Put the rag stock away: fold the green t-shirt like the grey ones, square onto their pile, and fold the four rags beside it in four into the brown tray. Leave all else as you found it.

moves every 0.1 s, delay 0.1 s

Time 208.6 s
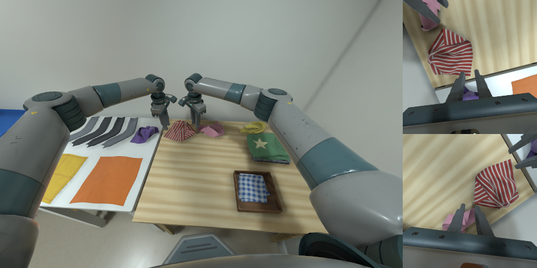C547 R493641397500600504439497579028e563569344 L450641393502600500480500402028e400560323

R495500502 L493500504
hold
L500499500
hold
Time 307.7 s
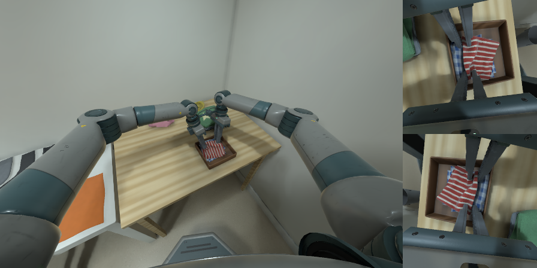C547 R526659380494596474454520587014e589584337 L506659370528596490542479412014e419577327

R499482502500500501500 L497482502501499501500
R499476502501500501500 L497476502502499501500
R500471501502500501500 L497470501503499502500
R500466500504500501500 L496466498504499503500
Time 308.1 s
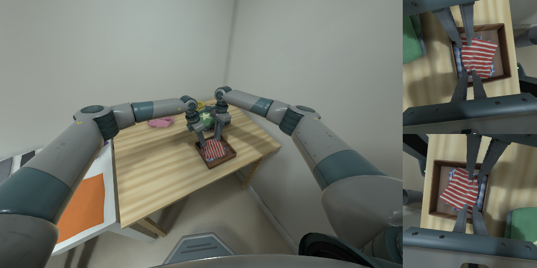C547 R525653381494597475454520587014e589581337 L505653371527596492543480412014e418574327

R500464499506500501500 L494464495505500504500
R500463497507500501500 L491463492505500505500
R501463496508500502500e517480499 L488463490505500505500
R501464496507500502500e516482498 L486464488505499505500
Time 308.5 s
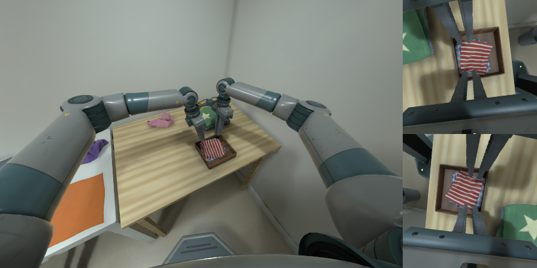C547 R526641381492598482454513588014e594576337 L503641370523597498544488411014e415565328

R502465495506501502500e516483497 L485466487504499505500
R502467495505501502500 L484467486503500506500
R503468495504501503500 L483469485502500506500
R504471494503500503500 L483471483502500506500e492472497
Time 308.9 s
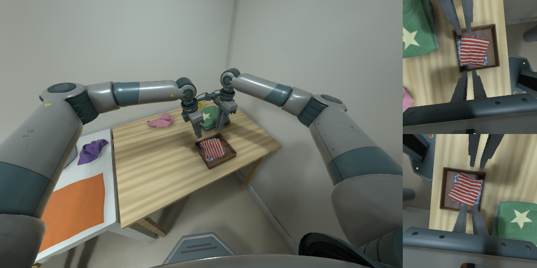C547 R526630380490599490455505589014e600570336 L498630366516599503545495411014e411556328

R505474494502500503500 L482474482501500506500e490476496
R504478494501500503500 L483477483500500505500e491480496
R503481495 L486481485499500504500
R503487496500500502500 L489487488499500503500
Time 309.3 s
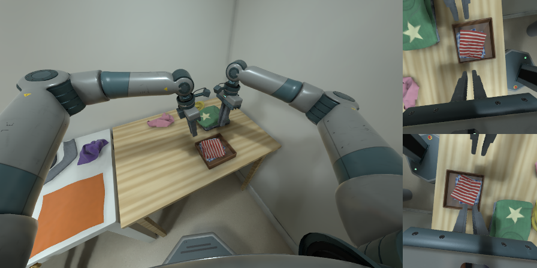C547 R528621379486599492454501589014e605566335 L492621361510599504545499411014e407547326

R502491497 L492491492
L495495495
R500497498 L498498497500500501500
L499499498
